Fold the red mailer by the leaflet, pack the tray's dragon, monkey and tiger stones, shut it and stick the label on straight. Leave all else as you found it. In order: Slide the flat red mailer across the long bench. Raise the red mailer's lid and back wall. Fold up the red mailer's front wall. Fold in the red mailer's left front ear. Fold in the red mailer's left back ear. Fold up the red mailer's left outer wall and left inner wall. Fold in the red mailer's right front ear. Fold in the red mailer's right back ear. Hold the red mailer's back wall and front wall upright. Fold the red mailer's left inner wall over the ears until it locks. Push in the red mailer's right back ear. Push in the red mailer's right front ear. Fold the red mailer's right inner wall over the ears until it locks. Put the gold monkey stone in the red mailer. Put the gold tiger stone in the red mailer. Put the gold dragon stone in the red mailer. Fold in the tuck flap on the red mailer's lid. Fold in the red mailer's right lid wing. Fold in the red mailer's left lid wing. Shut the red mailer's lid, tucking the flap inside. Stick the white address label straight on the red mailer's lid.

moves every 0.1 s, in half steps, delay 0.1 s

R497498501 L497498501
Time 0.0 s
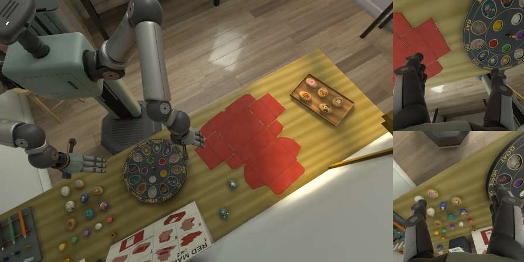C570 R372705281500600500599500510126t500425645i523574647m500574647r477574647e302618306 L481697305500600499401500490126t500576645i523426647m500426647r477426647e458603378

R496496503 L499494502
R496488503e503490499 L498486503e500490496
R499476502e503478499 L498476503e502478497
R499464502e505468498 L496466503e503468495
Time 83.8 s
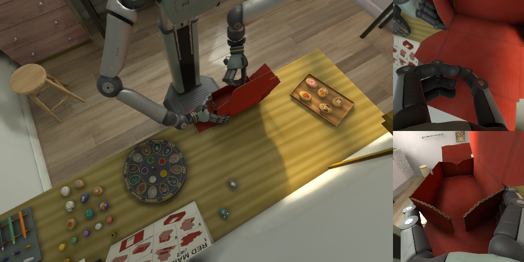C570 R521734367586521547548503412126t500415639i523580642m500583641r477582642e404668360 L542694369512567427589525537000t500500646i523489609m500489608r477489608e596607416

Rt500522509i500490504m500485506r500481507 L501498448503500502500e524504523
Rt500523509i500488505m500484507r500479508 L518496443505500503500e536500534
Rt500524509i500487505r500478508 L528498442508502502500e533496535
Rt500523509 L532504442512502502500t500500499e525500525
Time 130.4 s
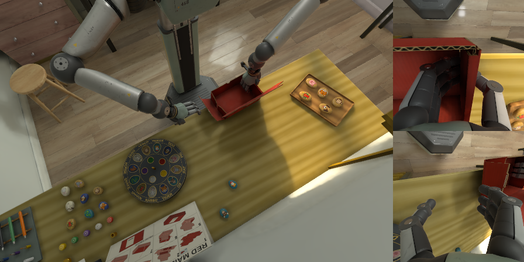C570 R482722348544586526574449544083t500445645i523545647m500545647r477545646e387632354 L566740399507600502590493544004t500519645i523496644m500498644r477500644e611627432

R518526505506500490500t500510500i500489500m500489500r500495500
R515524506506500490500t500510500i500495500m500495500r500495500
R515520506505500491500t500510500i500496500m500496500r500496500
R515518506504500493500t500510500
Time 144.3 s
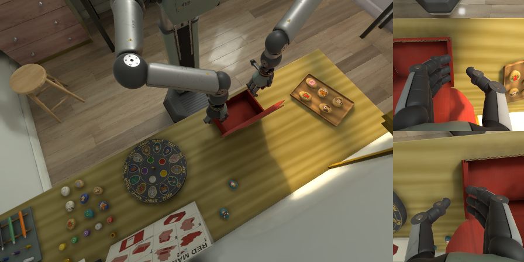C570 R514718341500600500587500549031t500475645i523523646m500523647r477523647e448615337 L570711378506600503591493541030t500525645i523477647m500477647r477477647e606606426

hold
R497510498
R494520494499498502500
R494522494
R498518499
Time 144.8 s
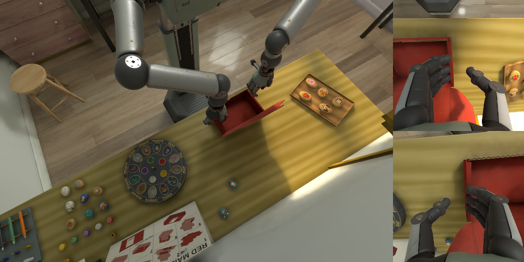C570 R513721341500600500587500550030t500475645i523523646m500523647r477523646e448616337 L570711378506600503591493541030t500525645i523477647m500477647r477477647e606606426

R497524498
R495532497i500501501
R495538497
R493544496m500504502r500504502
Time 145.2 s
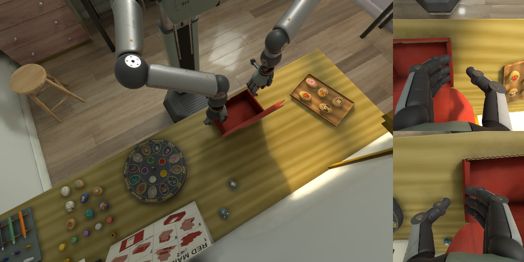C570 R514722341502600500586499550027t500475645i523520644m500520645r477519645e448618337 L570711379506600503591493541030t500525645i523477647m500477647r477477647e606606426

Ri500505503m500506503r500506503
Ri500507504m500508504r500508504
Ri500508505m500509505r500510505 L499500497
Ri500509505m500510505r500511505
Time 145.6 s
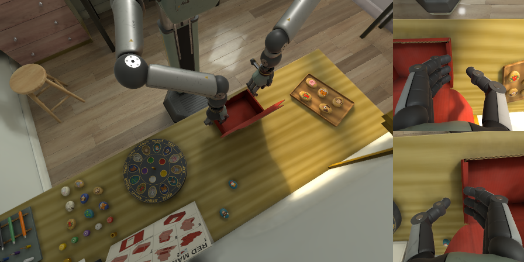C570 R514722341502600501586497550026t500475645i523518644m500518644r477518644e448618337 L570711379506600503591493541030t500525645i523477647m500477647r477477647e606606426

Ri500510506m500511506r500512506
Ri500510506m500512506r500512506
Ri500510506r500513506
R491540495i500510505m500512505r500513505
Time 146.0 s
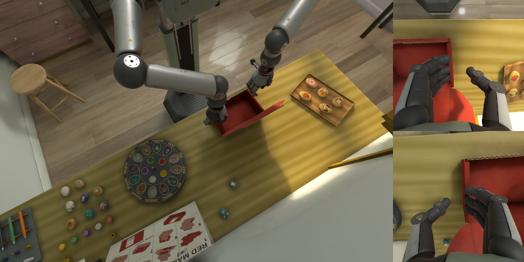C570 R514721341503600501586497550028t500475645i523521646m500520646r477520646e447618337 L569711379506600503591493541030t500525645i523477647m500477647r477477647e606606426

R493532496i500511505m500512505r500513505
R493520496i500510504m500512504r500513504
R495508497r500512503e515496502 Le500500500
R496496500m500510502e512488500
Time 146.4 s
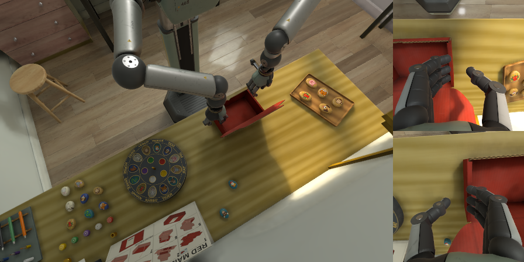C570 R513721340502600501586498550034t500475645i523526649m500526649r477526649e446617337 L570712378506600503591493541030t500525645i523477647m500477647r477477647e606606426

R486474504i500505501m500507501r500508501e496480500
R476452507i500502500m500501499r500498499e482470499
R470442509i500495497m500493497r500492497
R474452506i500493497m500492497r500491497
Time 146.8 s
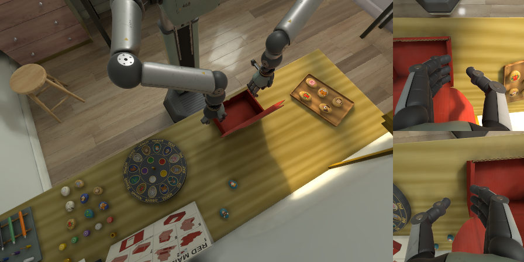C570 R510714340500600500587500550039t500475645i523530650m500531649r477531649e444613337 L570711378506600503591493541030t500525645i523477647m500477647r477477647e606606427

R483476502m500493498
Ri500497499r500497499
hold
R501500503
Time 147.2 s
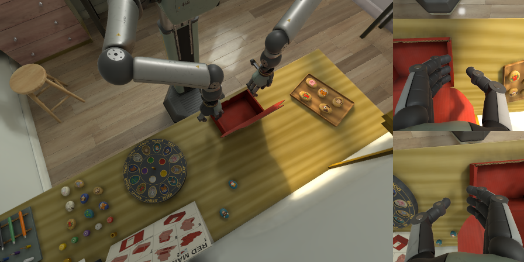C570 R507709341500600500587500550031t500475645i523524647m500523647r477524647e440610337 L570711378506600503591493541030t500525645i523477647m500477647r477477647e606606426

R495500502 L506500506
R479500493 L528502511
R468500484 L557506518
R479500488 L582510525
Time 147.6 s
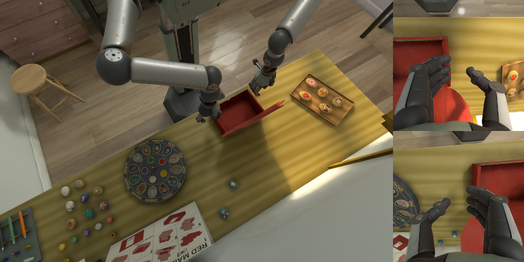C570 R503710339500600500587500550031t500475645i523524647m500523647r477524647e436610337 L576712380506600503591493541030t500525645i523477647m500477647r477477647e609606431

L602512531
L610512534e535500561
L609512535
R498498503 L597510531
